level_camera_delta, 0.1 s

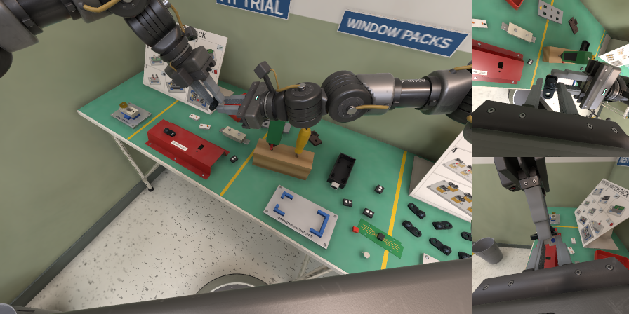R -32 350 437, -84 33 43, 38 -20 90, 21. L -56 332 439, 52 85 -4, 76 -48 -43, 30. Base. Head -6 53. Camera 607, 0 80 60, 100 0 0

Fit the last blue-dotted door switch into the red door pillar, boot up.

R500500500500500500491 L500500500500500500482 B500500500
